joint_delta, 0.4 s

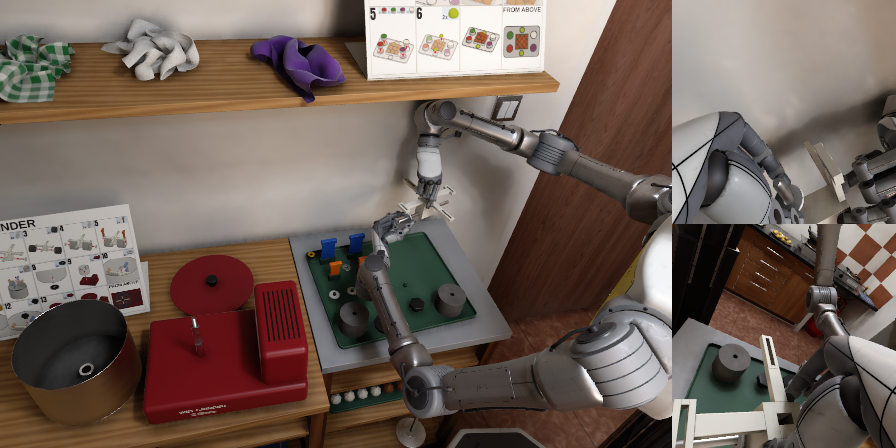R joints 65 40 -42 78 109 -103 -77, 647 -161 1063, -2 0 -100, -64 77 2, 18, tips 15 28 133, 18 77 135, 7 48 68, -11 46 60. L joints 32 12 -24 77 120 -38 10, 662 -94 1014, -26 -94 23, -96 27 0, 12, tips 16 -33 135, 17 -72 135, 7 -49 68, -11 -47 60. Torso joints 810. Base. Camera 176 842 1915, 46 -58 -67, -74 -67 7

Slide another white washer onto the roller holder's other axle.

R500500500500500500499485t507541482i505457481m500500500r500499501 L514487466500492529504501t500501500i500499500m500500500r500500500 B500500500
